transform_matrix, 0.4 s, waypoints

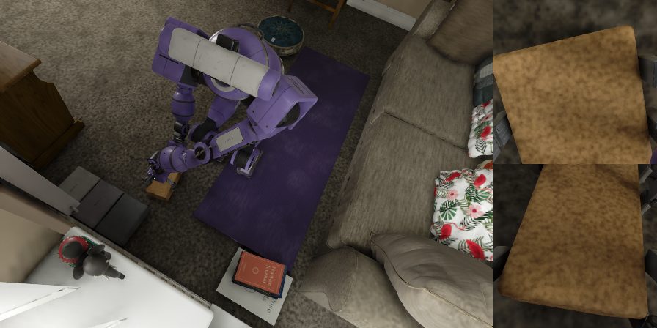R 299 -273 46, 70 12 -71, 17 -99 0, 128. L 425 -252 49, 17 3 -99, 17 -99 0, 128. Camera 764 274 1446, -45 -12 -88, -47 87 13
right matrix: 0.697 0.169 0.697 0.299 0.120 -0.986 0.118 -0.273 0.707 0.001 -0.707 0.046; gripper: 0.128
left matrix: 0.972 0.167 0.167 0.425 0.164 -0.986 0.032 -0.252 0.170 -0.004 -0.986 0.049; gripper: 0.128

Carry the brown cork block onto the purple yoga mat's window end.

right matrix: 0.697 0.169 0.697 0.300 0.121 -0.986 0.118 -0.273 0.707 0.002 -0.707 0.046; gripper: 0.106
left matrix: 0.972 0.167 0.167 0.425 0.164 -0.986 0.031 -0.252 0.170 -0.002 -0.985 0.048; gripper: 0.106
